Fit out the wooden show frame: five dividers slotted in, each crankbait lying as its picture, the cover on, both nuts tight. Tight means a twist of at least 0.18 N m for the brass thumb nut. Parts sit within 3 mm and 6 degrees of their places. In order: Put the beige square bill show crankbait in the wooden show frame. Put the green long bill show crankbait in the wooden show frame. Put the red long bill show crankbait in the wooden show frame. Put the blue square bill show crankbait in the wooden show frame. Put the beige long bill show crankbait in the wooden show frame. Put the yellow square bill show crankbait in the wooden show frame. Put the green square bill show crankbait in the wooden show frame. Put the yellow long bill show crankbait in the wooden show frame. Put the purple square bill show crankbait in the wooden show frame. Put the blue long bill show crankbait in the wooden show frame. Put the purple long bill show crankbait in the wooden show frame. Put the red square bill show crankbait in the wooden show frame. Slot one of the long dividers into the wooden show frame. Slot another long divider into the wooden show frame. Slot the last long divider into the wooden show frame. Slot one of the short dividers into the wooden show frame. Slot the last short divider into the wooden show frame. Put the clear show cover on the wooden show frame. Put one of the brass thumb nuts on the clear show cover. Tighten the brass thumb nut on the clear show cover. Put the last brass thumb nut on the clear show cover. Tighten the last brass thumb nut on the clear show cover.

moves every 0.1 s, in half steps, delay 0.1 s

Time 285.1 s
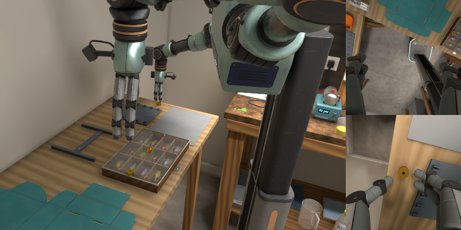C527 R491678645500600500491500400037t500472645i512527646m488526646e548584603 L483574397500600500503500600126t500575645i512426647m488426647e542502346

R504524501
R504532501500500502500
R504532499
R502522500
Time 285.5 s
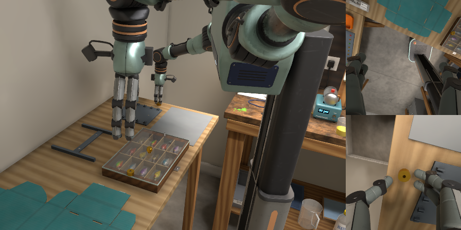C527 R491682645500600500491500400037t500472645i512527646m488526646e546587601 L482574397500600500503500600126t500575645i512426647m488426647e542502346

hold
R502500498
hold
hold
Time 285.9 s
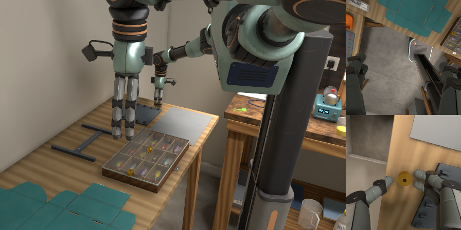C527 R491685645500600500491500400037t500472645i512527646m488526646e544589599 L483574397500600500503500600126t500575645i512426647m488426647e542502346

hold
Rt500504500i500497500m500497500
Ri500496500m500496500
Rt500505500
Rt500504500i500496500m500496500
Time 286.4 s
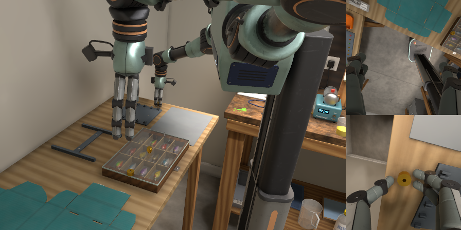C527 R491685645500600500491500400032t500475645i512524646m488524646e544589599 L483574397500600500503500600126t500575645i512426647m488426647e542502346

Rt500504500i500496500m500496500
Rt500504500m500496500
Rt500504500i500496500m500496500
Rt500504500m500496500
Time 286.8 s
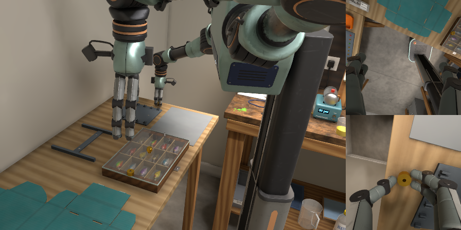C527 R491685645500600500491500400023t500480645i512521646m488520646e544589599 L483574397500600500503500600126t500575645i512426647m488426647e542502346

Rt500504500i500496500m500496500
Rt500504500m500496500
Rt500499500i500496500m500501500
Rt500504498i500498499m500497499
Rt500515494i500491497m500489496
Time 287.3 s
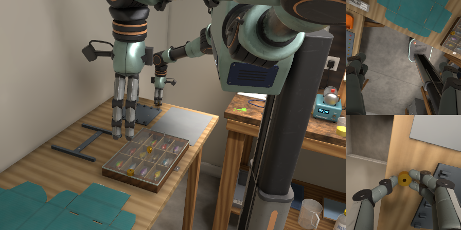C527 R491685645500600500491500400018t500482646i512518646m488517647e544589599 L483574397500600500503500600126t500575645i512426647m488426647e542502346

Rt500524489i500485494m500482493
Rt500518492i500488495m500486495
Ri500487495m500485495
Ri500486495
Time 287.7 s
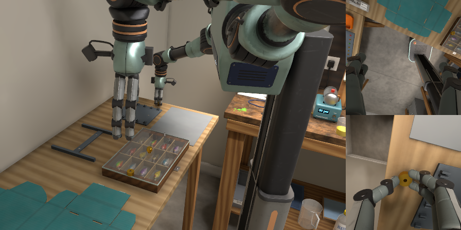C527 R491685645500600500491500400014t500485645i512517646m488516646e544589599 L483574397500600500503500600126t500575645i512426647m488426647e542502346

Rm500485494
hold
R502494500
R502476500
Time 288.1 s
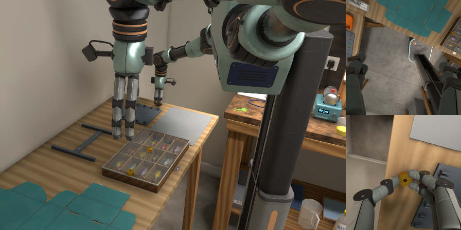C527 R491685645500600500491500400014t500485645i512516646m488516646e544589599 L483574397500600500503500600126t500575645i512426647m488426647e542502346

R502454502
R502428500500498500500
R499414488500494500500
R490434455498478500500t500518492m500484494
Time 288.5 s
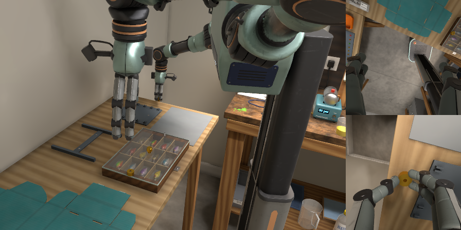C527 R491677645500600500491500400014t500485645i512516646m488516646e549582604 L482574397500600500503500600126t500575645i512426647m488426647e542502346

R482466418498462500500t500520491i500484494m500482493
R482486389498448500500t500522489i500482493m500480492
R489494375500440500500t500523488i500481492m500480491
R502498369500436500500
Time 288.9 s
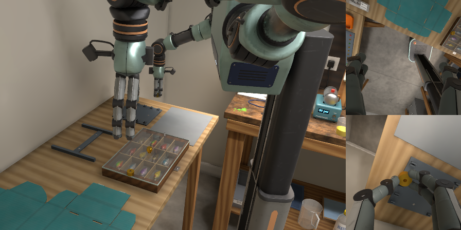C527 R488668630500600500517500401014t500485645i512516646m488516646e555571609 L483574397500600500503500600126t500575645i512426647m488426647e542502346

R509498367498434500500
R517498365498434500500
R522498368500436500500
R524498370500436500500
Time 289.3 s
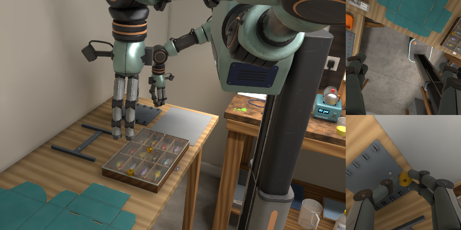C527 R490668601500600500561500421013t500485644i512516646m488516646e560572608 L483574397500600500503500600126t500575645i512426647m488426647e542502346

R524498370498436500500
R524498376498440498500
R523498382500444500500
R521498393500450500500
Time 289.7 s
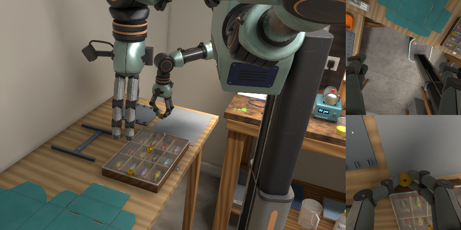C527 R496668574500600500591500458013t500485644i512516646m488516646e570589595 L483574397500600500503500600126t500575645i512426647m488426647e542502346

R520500414500458500500
R514512442500472500500
R510524469500484498500
R506520489
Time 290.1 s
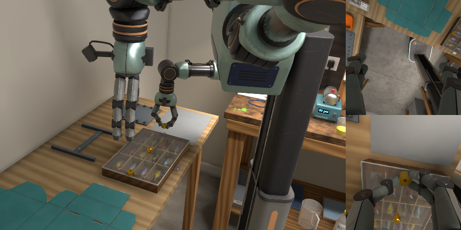C527 R500668555499600501599501487013t500485644i512516646m488516646e578605570 L483574396500600500503500600126t500575645i512426647m488426647e542502346

hold
hold
hold
hold
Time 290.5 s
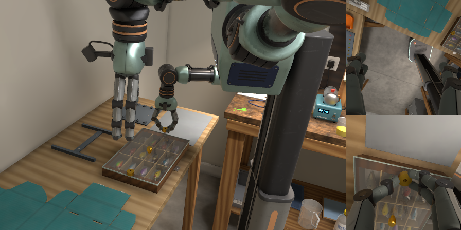C527 R500671554500600500600500490013t500485644i512516646m488516646e579607565 L483574397500600500503500600126t500575645i512426647m488426647e542502346

hold
R498504502498500500500
R497508505496500499500
hold
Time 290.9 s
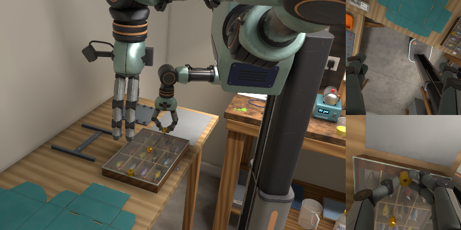C527 R500672554500600499599500490013t500485644i512516646m488516646e578607566 L483574396500600500503500600126t500575645i512426647m488426647e542502346

hold
R502500500
hold
hold
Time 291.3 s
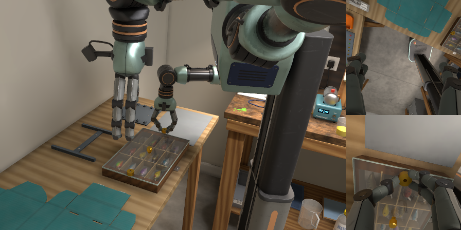C527 R500672554501600498599499490013t500485644i512516646m488516646e578607567 L483574397500600500503500600126t500575645i512426647m488426647e542502346

R502500498
R502502498
R502506500
R502508502
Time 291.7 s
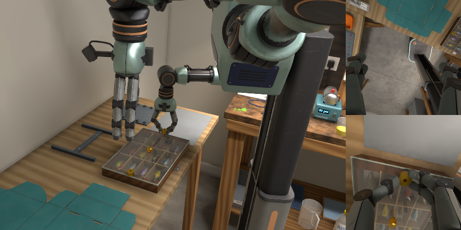C527 R500673554501600498599499490013t500485644i512516646m488516646e578607566 L483574396500600500503500600126t500575645i512426647m488426647e542502346

R502506502
hold
hold
hold
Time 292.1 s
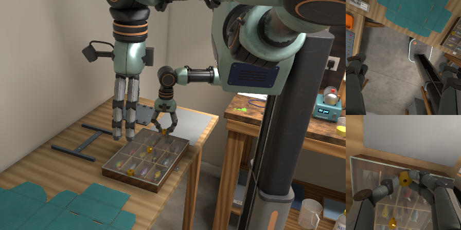C527 R500673553501600498599499490013t500485644i512516645m488516646e578607565 L483574396500600500503500600126t500575645i512426647m488426647e542502346

R501494504
R501484504
R500486502
hold
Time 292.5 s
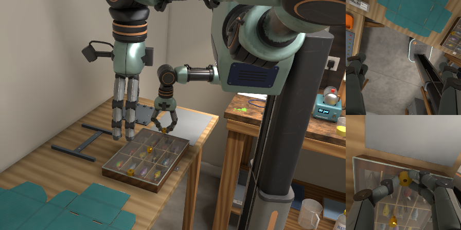C527 R500672554501600498599499490013t500485644i512516646m488516646e578607567 L483574397500600500503500600126t500575645i512426647m488426647e542502346

hold
R504500499498500500500
R504504499
R502504502498500500500
hold
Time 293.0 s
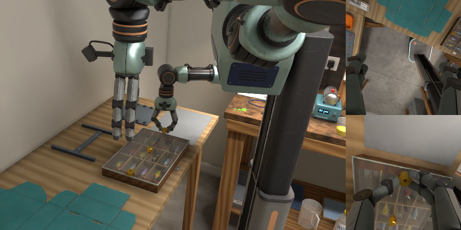C527 R500672554501600498599499490013t500485644i512516646m488516646e578606567 L483574396500600500503500600126t500575645i512426647m488426647e542502346

hold
Rt500522489m500480491
hold
R502500502
R500504502
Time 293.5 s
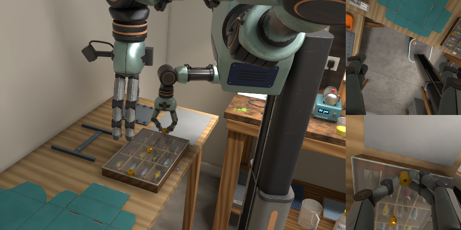C527 R500672554501600497599499490013t500485644i512516646m488516646e578606568 L483574396500600500503500600126t500575645i512426647m488426647e542502346

R500508502
R502508500
R502504500
hold
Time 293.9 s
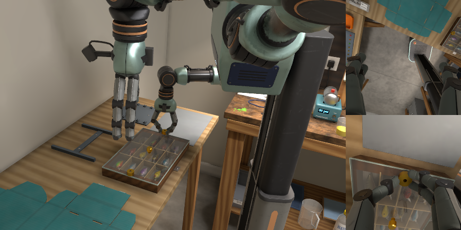C527 R500674554501600497599499490013t500485644i512516646m488516646e578607567 L483574396500600500503500600126t500575645i512426647m488426647e542502346

hold
hold
R502502500
R502506500500508500500
R502504502500546500500
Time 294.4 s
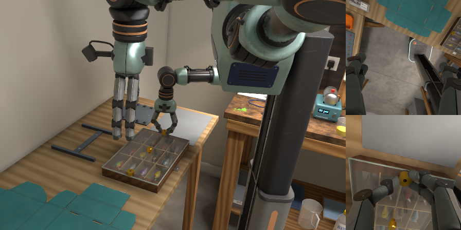C527 R500675554501600497599499489013t500485644i512516646m488516646e578607567 L483574397500600500503500600126t500575645i512426647m488426647e542502346

R502500502500588500500
R502500502500608500500
R502500502500610500500
R504500501500612500500
